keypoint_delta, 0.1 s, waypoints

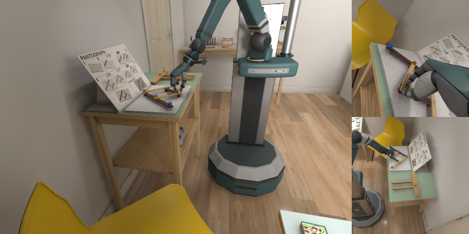R -8 322 940, -6 100 -2, -93 -6 -37, 5, tips 14 32 124, 16 59 126, 7 44 70. Base. Camera 1174, -3 46 89, 100 7 0

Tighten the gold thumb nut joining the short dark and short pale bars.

R500499500504501502496501499t502496500i499505500m500500500 B500500501
